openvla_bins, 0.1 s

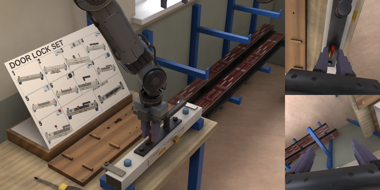R 126 -366 1556, 0 86 52, -83 29 -47, 94. L 25 122 1202, 0 85 52, 81 31 -50, 24. Base. Camera 1719, 0 -86 -52

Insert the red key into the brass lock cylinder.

128 128 128 128 128 128 255 128 123 125 128 128 128 64 128 128 128
